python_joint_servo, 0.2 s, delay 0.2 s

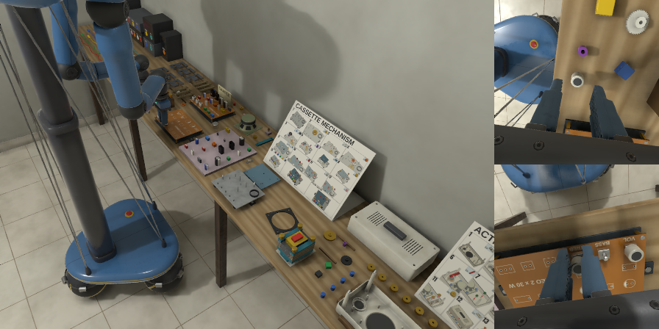R joints -49 1 86 0 -87 48, 317 56 41, 0 0 -100, -1 100 0, 17. L joints 3 -19 105 0 -86 -92, 311 228 39, 0 0 -100, 100 2 0, 36. Torso joints 845. Base. Camera -253 -1360 1068, 46 60 -65, 82 -58 4
right.servo_j([-0.852, 0.018, 1.509, 0.002, -1.524, 0.841])
right.gripper.move(0.017)
left.servo_j([0.054, -0.331, 1.831, 0.000, -1.503, -1.607])
left.gripper.move(0.036)
torso.move(0.845)
base.move(0.000, 0.000, 0.000)

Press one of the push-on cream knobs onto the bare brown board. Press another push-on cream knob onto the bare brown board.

right.servo_j([-0.852, 0.022, 1.482, 0.003, -1.501, 0.841])
right.gripper.move(0.000)
